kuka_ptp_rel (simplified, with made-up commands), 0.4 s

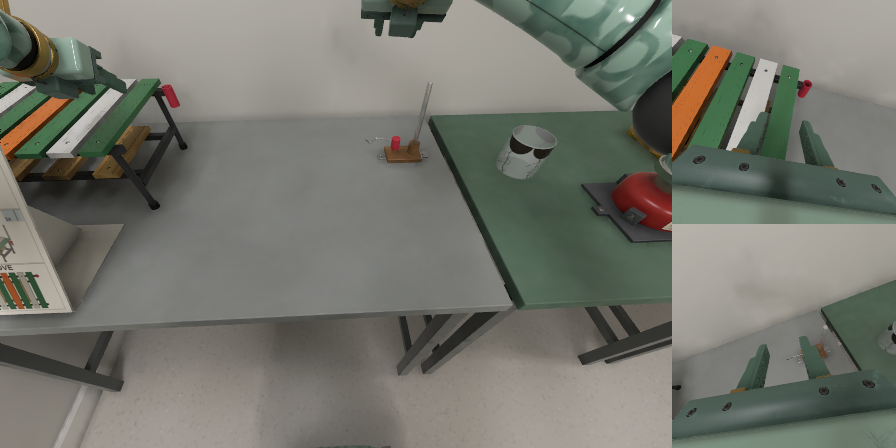R joints 110 21 -73 81 78 -105 -83, 723 -123 311, 78 -11 -62, -15 -99 -1, 43. L joints 116 57 -97 81 88 -61 -129, 726 398 226, 73 3 -68, 4 -100 0, 46. Torso joints 211. Base. Camera 200 -3 458, 63 -3 -78, -4 -100 0

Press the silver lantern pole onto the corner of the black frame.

R: PTP_REL {A1 0.13, A2 0.03, A3 0.04, A4 0.11, A5 0.14, A6 -0.17, A7 0.09}
L: PTP_REL {A1 1.62, A2 -6.75, A3 -3.08, A4 11.53, A5 -8.84, A6 -10.59, A7 28.50}
